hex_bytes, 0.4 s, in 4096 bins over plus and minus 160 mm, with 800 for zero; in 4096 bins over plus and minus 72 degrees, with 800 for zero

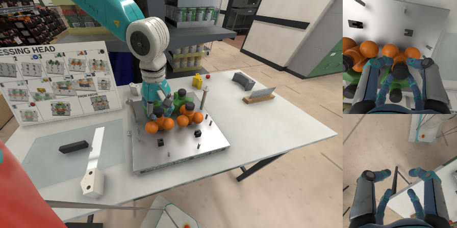R 447 202 15, -1 100 0, -36 0 93, 54, tips 0 -34 123, 34 0 123, 0 34 123, -34 0 123. L -44 276 277, 1 100 0, -37 1 -93, 39, tips 0 27 123, 26 0 123, 0 -26 123, -27 0 123. Base. Head 30 46. Camera 1216, 0 72 69, 100 0 0

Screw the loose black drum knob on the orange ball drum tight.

8008008008008008009388008008008008008008008008008008008007F87FF7F88027F92B5A7780080080080F8008008008008007F38007FC800800800800800
